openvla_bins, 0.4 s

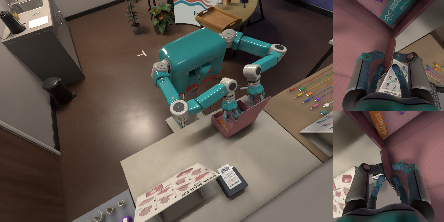R 379 43 939, 25 85 47, 57 27 -78, 29, tips 0 -21 123, 22 0 123, 0 22 123, -21 0 123. L 561 -59 983, 41 76 50, -23 -45 87, 31, tips 0 22 124, 21 0 123, 0 -23 123, -22 0 123. Base. Camera 1035, -11 -56 -82

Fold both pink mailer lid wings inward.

123 130 127 106 62 74 60 128 128 128 128 128 128 128 128 128 128 128 128 133 125 129 154 193 182 59 128 128 128 128 128 128 128 128 129 128 128 128 128 128 128
